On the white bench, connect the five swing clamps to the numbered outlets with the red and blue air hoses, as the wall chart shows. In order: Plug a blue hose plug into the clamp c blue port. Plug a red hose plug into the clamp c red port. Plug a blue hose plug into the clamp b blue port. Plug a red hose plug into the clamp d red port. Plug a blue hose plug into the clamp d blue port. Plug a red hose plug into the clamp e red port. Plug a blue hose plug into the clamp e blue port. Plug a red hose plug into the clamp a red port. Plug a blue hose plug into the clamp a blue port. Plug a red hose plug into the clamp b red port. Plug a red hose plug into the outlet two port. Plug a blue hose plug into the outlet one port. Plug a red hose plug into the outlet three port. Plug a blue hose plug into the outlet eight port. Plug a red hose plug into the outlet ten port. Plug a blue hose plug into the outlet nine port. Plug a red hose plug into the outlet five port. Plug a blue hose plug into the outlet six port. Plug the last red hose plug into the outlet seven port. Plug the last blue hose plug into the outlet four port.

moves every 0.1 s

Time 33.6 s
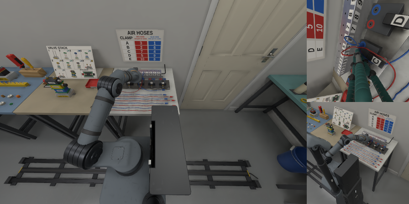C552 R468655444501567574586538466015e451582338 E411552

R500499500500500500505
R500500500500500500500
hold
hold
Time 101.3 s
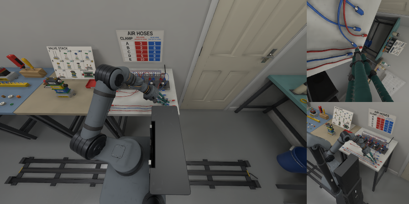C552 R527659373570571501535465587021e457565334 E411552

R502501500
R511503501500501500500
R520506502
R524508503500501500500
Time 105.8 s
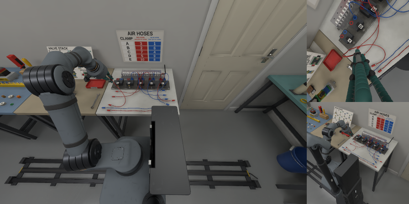C552 R418625405506586551598504482015e425550310 E411552

R451505537515513513500
R461508545514512513500
R482513553513511513500
R501518557512509511500
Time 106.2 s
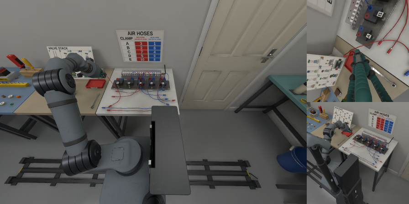C552 R402629423502575566590527466015e417560319 E411552

R516526553509506507500
R523532545
R524534532502500501500
R522532521
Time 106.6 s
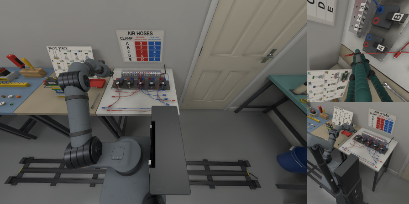C552 R409641442502570571586535463015e419572333 E411552

R518525510
R512518505
R507510502
hold
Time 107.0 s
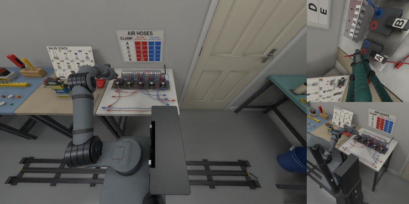C552 R415649445501569572586536464015e422577338 E411552

hold
hold
R500501500
R501503500
R501505499
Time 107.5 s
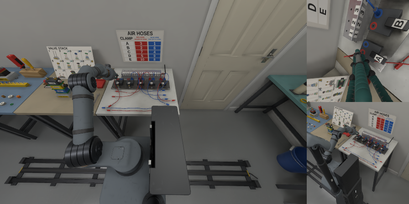C552 R415650445501570572586535464015e422577338 E411552

R500505499
R500505500
R500506500
R500506500
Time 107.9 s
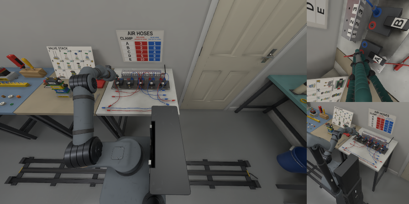C552 R415653445501570572586535464015e422579338 E411552

R500506500
R500505500
R501506499
R501508499
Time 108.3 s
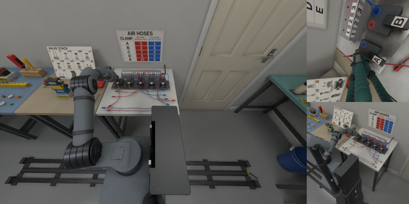C552 R415654445501569573586536465015e422580338 E411552

R500510499
R500512499
R500514499
R501515498
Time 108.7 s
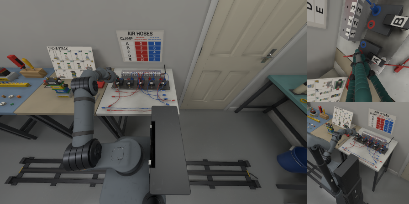C552 R415655446501568574586536465015e421582338 E411552

R501517498
R500519498497501500500
R500521499
R500523499
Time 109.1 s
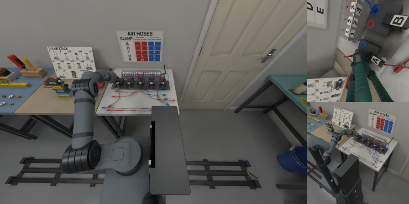C552 R414656446501567574586537465015e421584338 E411552

R501523499
R501524497
R501526497
R499502502499500500500
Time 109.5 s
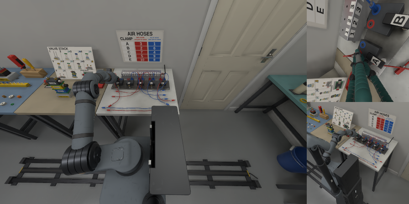C552 R414656446501565576586538467015e421586337 E411552

hold
hold
hold
hold
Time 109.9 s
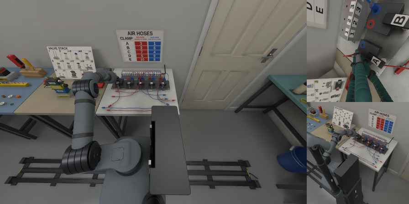C552 R415656446501566575586537466015e422585336 E411552

hold
R499501502
R499499502
hold
hold
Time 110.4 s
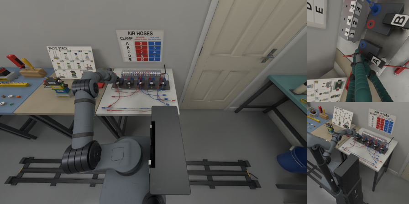C552 R415656445501567575586537466015e422584336 E411552

R499499501501500500510
R499499500501500500506
hold
hold
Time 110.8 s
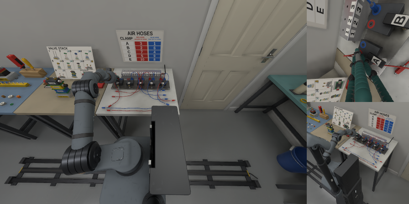C552 R415656445501566575586537466021e422585336 E411552

R500501500
hold
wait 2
R500494493
R501485484
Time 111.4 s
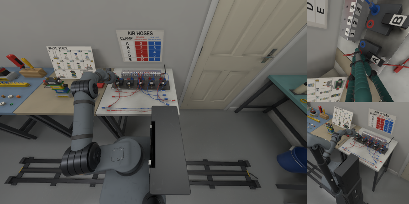C552 R415654443501566575586537466022e422584334 E411552

R506475475497498498500
R513470472494496496500
R523471477489493493500
R528477481484491489500
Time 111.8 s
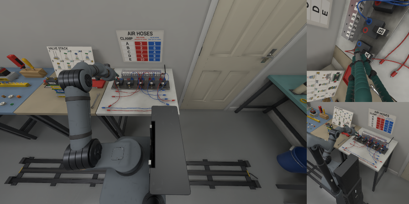C552 R422642433502574568591526469022e425566329 E411552

R533481483481488487500
R537481481478486486500
R542481479476485485500
R545487480476485485500
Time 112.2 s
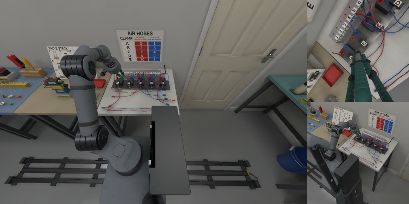C552 R438634424508590543599498485022e432555334 E411552

R546494481476485485500
R546500481476485485500
R546504481476485484500
R545507481477485484500
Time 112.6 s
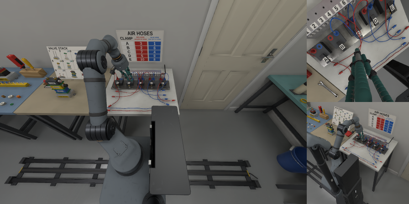C552 R457634416523596514596475512022e440555345 E411552

R544511481477485484500
R543513482477485484500
R542516482476485483500
R541519482477485483500
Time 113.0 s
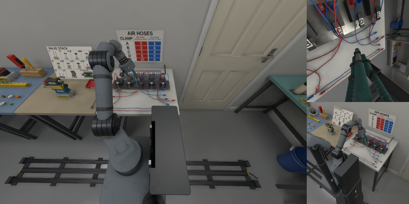C552 R475640408545589490582463544022e443561356 E411552

R539523482477486484500
R538527481478486484500
R535529482482488487500
R530528483490493492500
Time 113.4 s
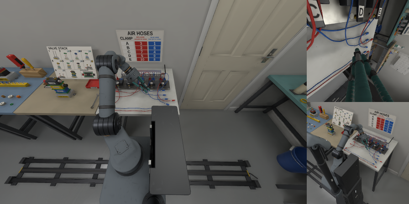C552 R491652400565572476564465568022e444570364 E411552

R525524485
R517518489
R510511493500500500500
R504505497
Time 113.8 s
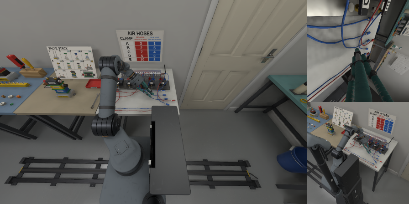C552 R497659395566571476563465569022e447572365 E411552

hold
hold
hold
R494494503
R488485504
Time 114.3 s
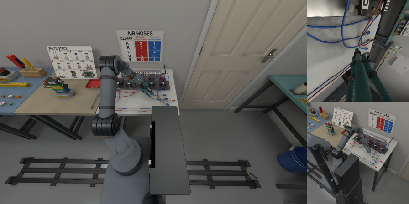C552 R496657396566571476563465569022e446572365 E411552

R483475504500498500500
R484466502500496500500
R494458494499493500500
R508455484499492500500
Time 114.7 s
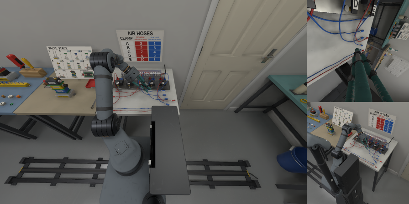C552 R492641395568571482557465574022e443564358 E411552

R521465473500492500500
R528480465500492499500
R529501463499491499500
R527520465499491499500
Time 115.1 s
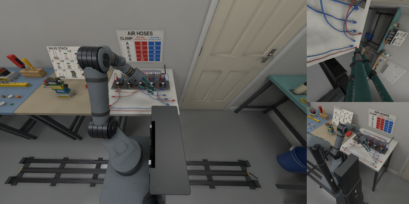C552 R503636381570571491546464581022e446550341 E411552

R524535469499492499500
R519542473499492500500
R513540480499494500500
R509535486500497500500
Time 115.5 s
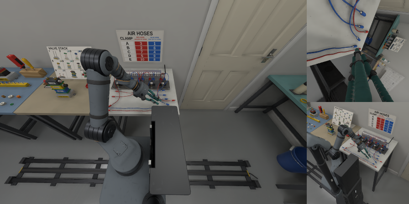C552 R511652370571570498537465586022e450551338 E411552

R506527492
R504519495500500501500
R501510497
hold
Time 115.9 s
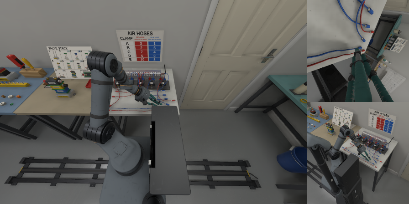C552 R512659368571571499537465586022e452555342 E411552

R500501500
hold
R504501500
R519506500e512508502
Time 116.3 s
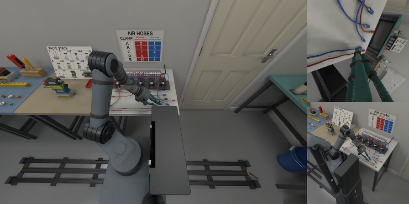C552 R514660368571571499537465586022e452555342 E411552

R534512501
R533515501
R523515501
R511512500
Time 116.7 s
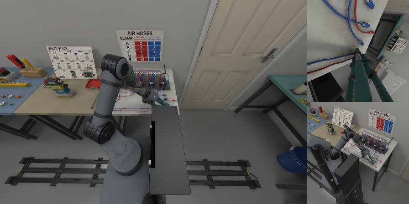C552 R526666368570571498538465586022e461561345 E411552

R503509500
R500505500500499500500
hold
R500503500
hold
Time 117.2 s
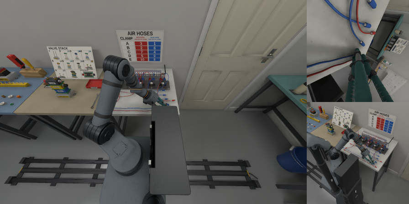C552 R526667369571571499537465586022e462562346 E411552

R500503500500500501490
R500503500500500501490
R500503500500500500490
R500502500500500500484
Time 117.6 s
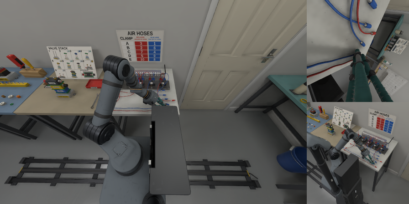C552 R526668369571571499537465586016e462562346 E411552

hold
hold
hold
hold
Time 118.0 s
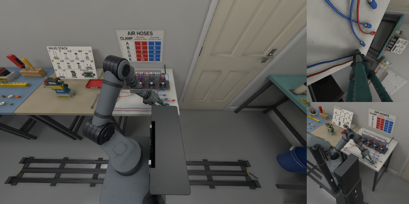C552 R526668369571571499537465586015e462562346 E411552

R500491500
R499480501
R491469504502502502500
R481464507504505504500
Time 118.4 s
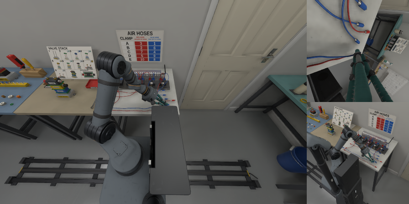C552 R523658370569572499539463584015e460556342 E411552

R468465513509510509500
R457469518514515514500
R450473521516517517500
R446476522517517518500
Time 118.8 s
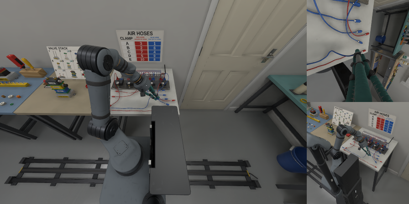C552 R505644377554584503563458565015e452546332 E411552

R445479522518517518500
R444482522518516518500
R442484523518517519500
R441487524518517519500
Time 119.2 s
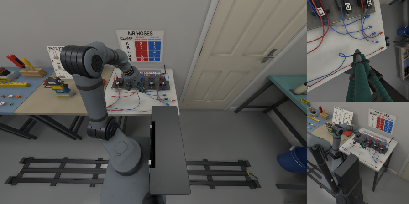C552 R480636387532593516587464535015e447542324 E411552

R441490524518517518500
R441492524518517518500
R441493524518516518500
R442494526518516518500
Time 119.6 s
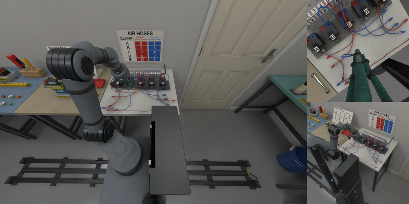C552 R455633398515593535598483504015e441542318 E411552

R444494529518517518500
R446494534518517518500
R451495540518516518500
R458496546518516518500
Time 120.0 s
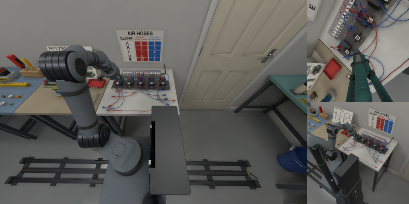C552 R434631413504583555597510478015e435544318 E411552

R469498553518516517500
R478501558517515516500
R485513556513511512500
R490526549508507507500
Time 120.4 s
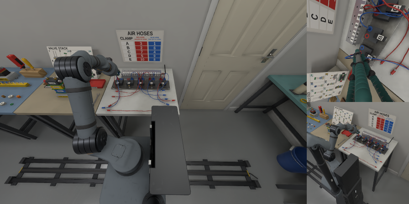C552 R425634437501572570587534464015e430554330 E411552

R494534535505503504500
R497535520
R498529509
R499521503
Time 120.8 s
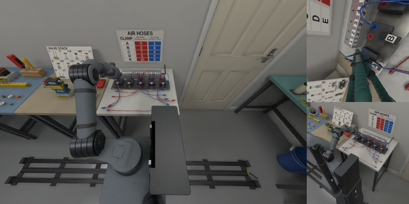C552 R424648445500569572586537464015e428567340 E411552

R499511501
R500504500
hold
hold
hold
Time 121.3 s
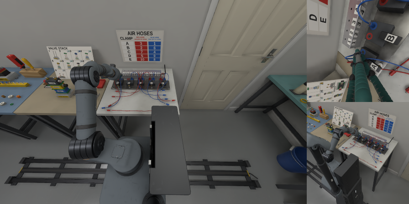C552 R424649445500569572586537464015e428570340 E411552

R500503500
R500505500
R500506500
R499506500
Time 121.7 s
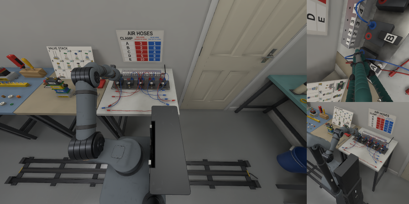C552 R424652445500569572586537464015e427571340 E411552

R500505500
R501505500
R500506500
R499506500
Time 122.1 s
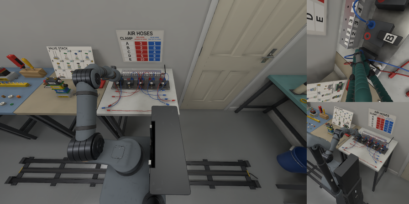C552 R424653445500569572586537464015e427573341 E411552

R499507499
R500509499
R500511499
R500512499
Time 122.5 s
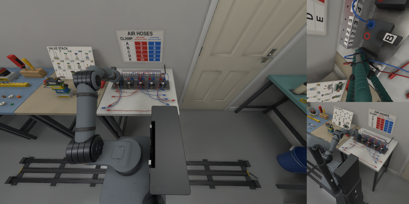C552 R424654446500568574586538465015e427575340 E411552

R499514499
R499516498
R499518498
R499520498
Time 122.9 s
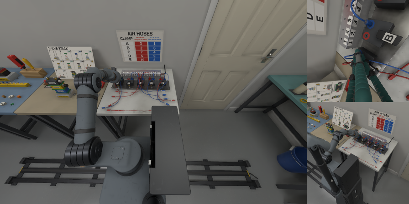C552 R424655446500567574586538466015e427577340 E411552

R500520499
R500520499
R500523499
R500525498
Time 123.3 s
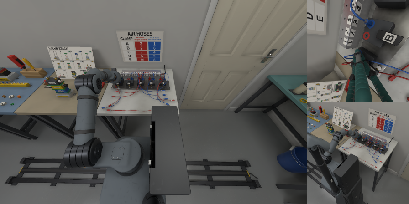C552 R423656446500566575586539466015e427579340 E411552

R499503503499500500500
hold
hold
R499503502500500500500
